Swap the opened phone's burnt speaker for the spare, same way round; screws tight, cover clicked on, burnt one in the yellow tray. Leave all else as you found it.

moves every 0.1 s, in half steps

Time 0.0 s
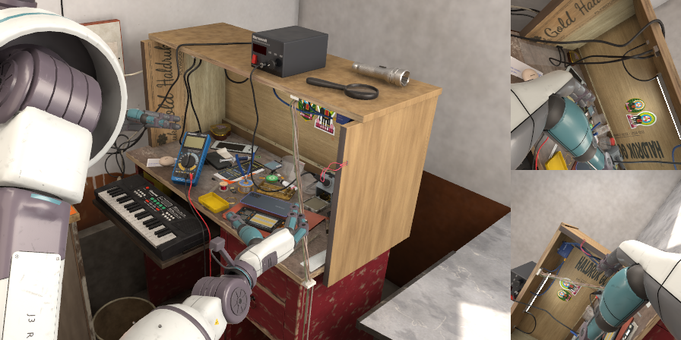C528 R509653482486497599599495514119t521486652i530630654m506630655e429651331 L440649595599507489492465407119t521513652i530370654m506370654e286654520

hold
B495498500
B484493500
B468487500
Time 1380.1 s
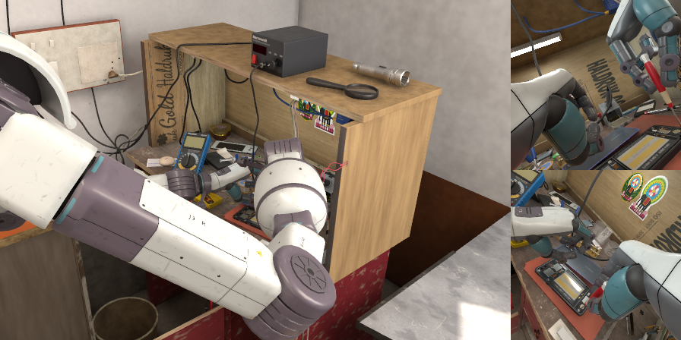C528 R521683539495600506530495595000t521544653i524570655m509556579e514632396 L510692568573566521442574466000t524455633i527428636m509446592e346672520

hold
hold
hold
hold
R497502499
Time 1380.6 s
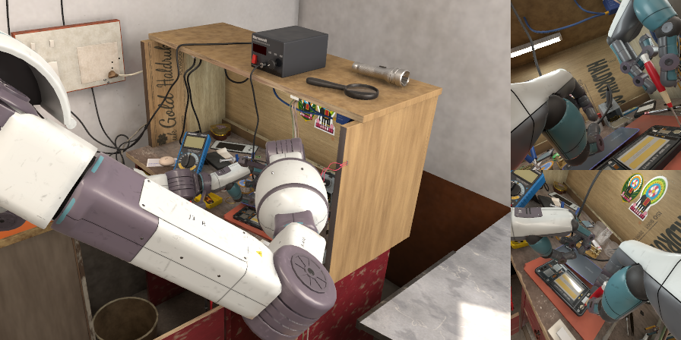C528 R521682539495600507530495595000t521544653i524570655m509556579e514632395 L510692568573566521442574466000t524455633i527428636m509446592e346672520

R497504499
hold
R500504500
R500506500
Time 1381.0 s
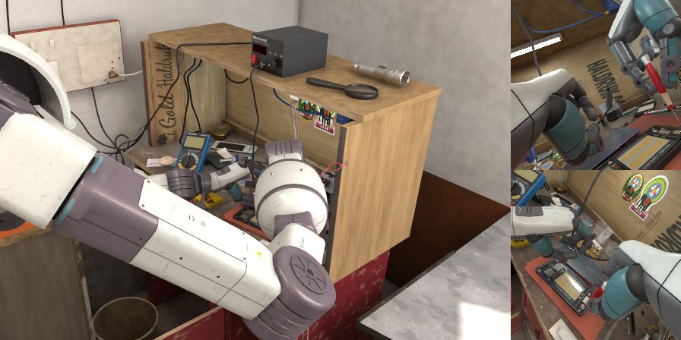C528 R521683538495600507530495595000t521544653i524570655m509556579e514632395 L510692568573566521442574466000t524455633i527428636m509446592e346672520

R500508500
R500506500t503514496i502487496
hold
hold
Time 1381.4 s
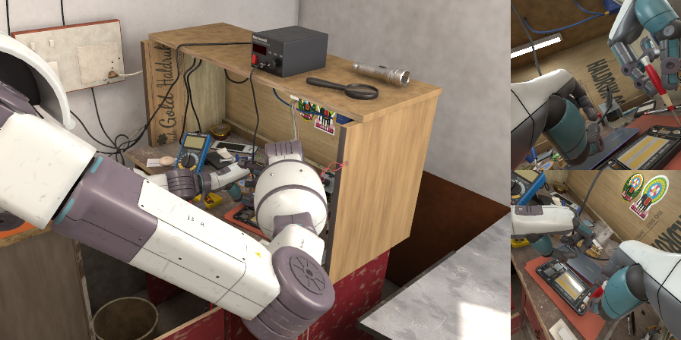C528 R521684539495600507530495595000t521544653i524570655m509556579e514632395 L510692568573566521442574466000t524455633i527428636m509446592e346672520

hold
R499506498500524500500
R498506497498552501500e476532506
R493506497498576501500
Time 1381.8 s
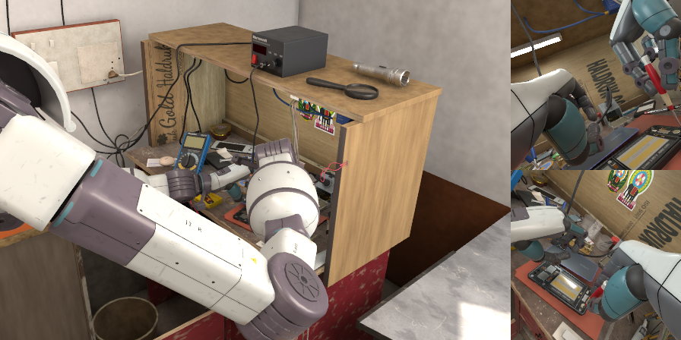C528 R521684538495600508545495589000t521544653i524570655m509556579e511635396 L510692568573566521442574466000t524455633i527428636m509446592e346672520

R496506498499590498500
R494506499498598497500e439562561
R497506499498600497500
R497506499498600497500
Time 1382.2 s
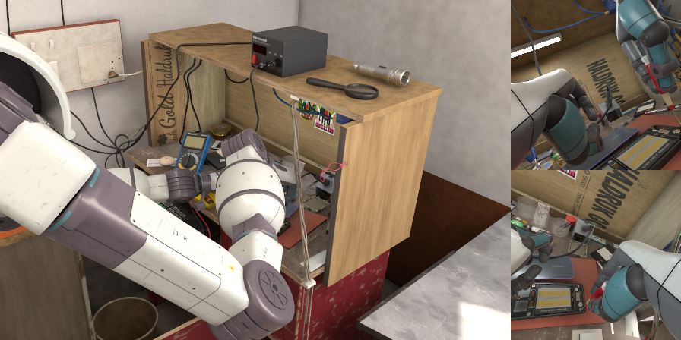C528 R520684538500600510593496536000t519544653i524570655m509556579e500647406 L510692568573566521442574466000t524455633i527428636m509446592e346672520

R497506499496600498500e432532604
R496506501496596498500
R496504501495588496500t507514496
R496506501495556496500
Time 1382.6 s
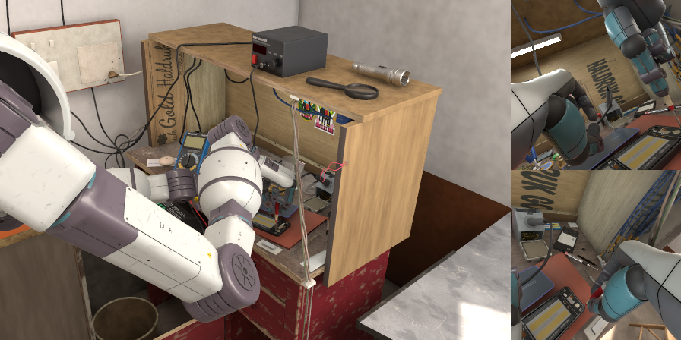C528 R520684538505600507597497475000t521544653i524570655m509556579e487652425 L510692568573566521442574466000t524455633i527428636m509446592e346672520

R497504499496524498500
hold
hold
hold
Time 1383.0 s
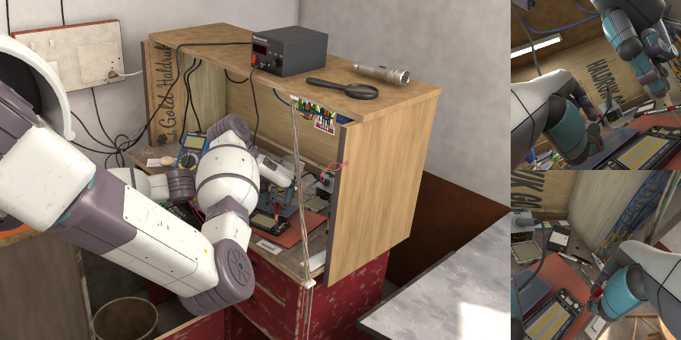C528 R520684537506600506595496470000t523544653i524570655m509556579e485653429 L510692568573566521442574466000t524455633i527428636m509446592e346672520

hold
R500498500
R500492500498492501500e513492494
R503492501500456500500e539490453
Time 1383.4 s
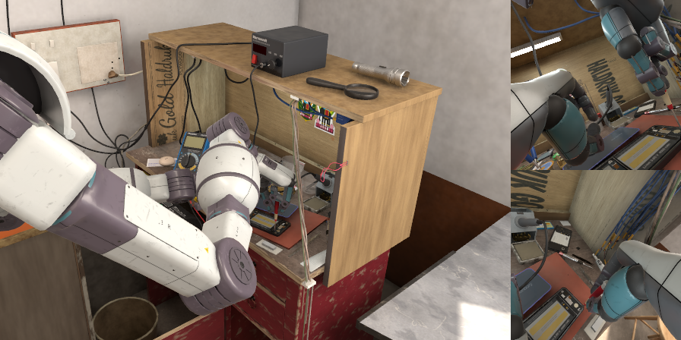C528 R520683538506600506597496475000t523544653i524570655m509556579e485652429 L510692569573566521442574466000t524455633i527428636m509446592e346672520

R504494499500416500500t501514495e564484408
R505500497501394502500
R506496498502388503500e577464383
R504498499502388503500
